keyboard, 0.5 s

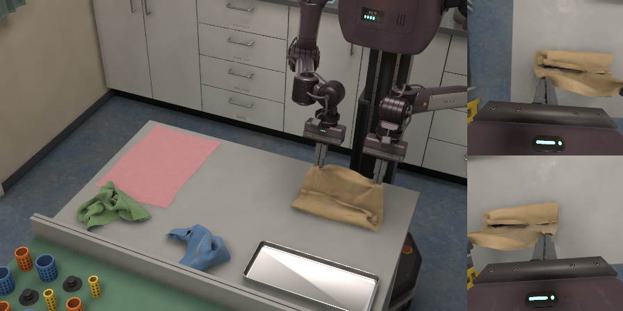R 234 1109 1369, -11 96 -25, -91 0 41, 2. L 392 1113 1296, -12 96 -25, -91 -1 42, 2. Base. Camera 2069, -1 62 78, 100 1 0

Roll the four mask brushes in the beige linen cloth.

R> a14 r9 s31 i1 x2 L> a13 r9 s29 x2
